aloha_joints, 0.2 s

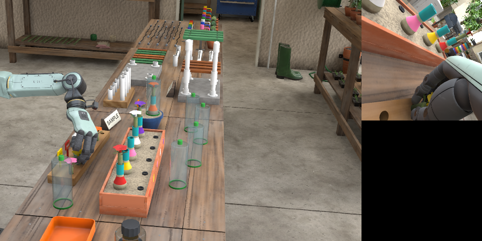R joints -9 8 88 -44 -79 42, 590 -64 52, -14 -34 -93, 80 -59 9, 6, tips 20 42 149, 31 66 150, 8 69 151, -13 49 80. Torso joints 743. Base. Camera 1270 -1466 817, -22 90 -37, 97 25 5
[-0.164, 0.144, 1.537, -0.762, -1.387, 0.727, 0.06, 0.020, 0.042, 0.149, 0.031, 0.066, 0.150, 0.008, 0.069, 0.151, -0.013, 0.049, 0.080, 0.743, 0.000, 0.000, 0.000]

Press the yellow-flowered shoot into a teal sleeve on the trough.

[-0.164, 0.145, 1.539, -0.761, -1.389, 0.724, 0.00, 0.020, 0.051, 0.146, 0.030, 0.065, 0.149, 0.008, 0.066, 0.148, -0.013, 0.049, 0.077, 0.743, 0.000, 0.000, 0.000]
